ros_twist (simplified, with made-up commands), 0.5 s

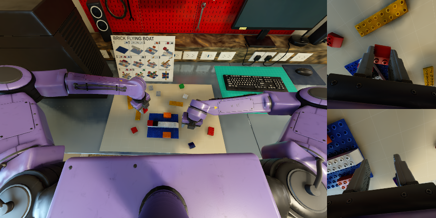R 311 -148 75, 0 0 -100, -21 -98 0, 48. L 413 110 97, 1 0 -100, 76 -66 0, 30. Base. Head -1 63. Camera 113 -2 684, 45 -1 -89, -2 -100 0

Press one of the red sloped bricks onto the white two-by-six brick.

right_twist: {linear: {x: -0.024, y: -0.201, z: -0.020}, angular: {x: 0.01, y: 0.00, z: -0.13}}
right_gripper: {position: 0.048}
left_twist: {linear: {x: -0.112, y: -0.148, z: -0.026}, angular: {x: -0.01, y: 0.00, z: 0.95}}
left_gripper: {position: 0.000}
cmd_vel: {linear: {x: 0.000, y: 0.000}, angular: {z: 0.000}}
head: {pan: 0.00, tilt: 0.00}
